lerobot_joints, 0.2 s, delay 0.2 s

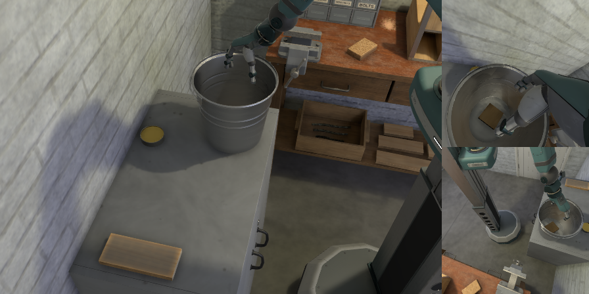R joints 40 44 108 -5 21, 509 -346 1173, 11 19 -98, 55 -83 -10, 92, tips 15 -7 124, 22 100 126, 4 100 126. Torso joints 980. Camera 689 701 2051, -8 -65 -75, -99 11 0
{"j1.pos": 40.2, "j2.pos": 44.2, "j3.pos": 107.9, "j4.pos": -4.9, "j5.pos": 20.7, "grip.pos": 96, "thumb_x.pos": 14.7, "thumb_y.pos": -7.1, "thumb_z.pos": 124.2, "index_x.pos": 21.6, "index_y.pos": 100.3, "index_z.pos": 125.5, "middle_x.pos": 4.3, "middle_y.pos": 100.3, "middle_z.pos": 125.6, "t1.pos": 980.3}

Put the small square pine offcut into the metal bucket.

{"j1.pos": 40.4, "j2.pos": 35.2, "j3.pos": 112.3, "j4.pos": -2.0, "j5.pos": 20.8, "grip.pos": 96, "thumb_x.pos": 14.6, "thumb_y.pos": -7.1, "thumb_z.pos": 124.1, "index_x.pos": 21.6, "index_y.pos": 100.2, "index_z.pos": 125.6, "middle_x.pos": 4.3, "middle_y.pos": 100.5, "middle_z.pos": 125.6, "t1.pos": 980.3}
